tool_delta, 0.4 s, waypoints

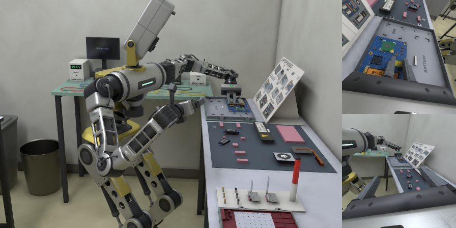R 70 407 1308, 38 8 92, 87 -36 -32, 110. L 346 585 1926, -4 56 -83, -100 1 6, 20. Base. Camera 1415, 1 32 95, 100 -2 0

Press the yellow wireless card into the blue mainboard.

R500502502500500500500 L498500502499495499496 B500500500
